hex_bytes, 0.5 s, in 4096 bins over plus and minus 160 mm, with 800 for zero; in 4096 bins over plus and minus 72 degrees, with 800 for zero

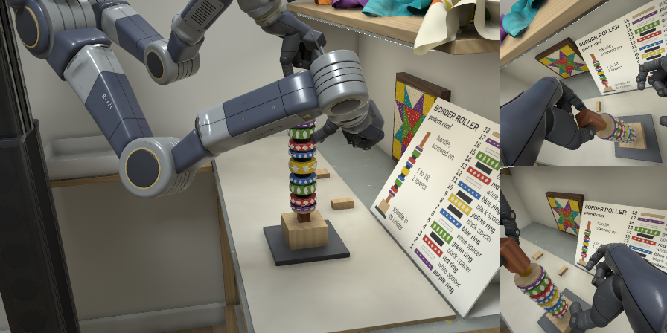R 138 274 855, -33 70 63, 89 0 46, 38, tips 15 10 114, 15 83 115, 6 43 74, -10 40 66, -22 39 59. L 86 194 942, 0 100 0, -84 0 -55, 11, tips 16 -28 124, 15 -63 125, 7 -44 66, -10 -40 59, -21 -40 54. Base. Camera 544, -2 35 94, 100 5 0

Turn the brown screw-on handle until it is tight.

8008008008008008009B68008008008008008008008008008008008008008008008048068027FF7FBE32FFF8008008008008008008017F27E58008008007FB7F07E2800800800
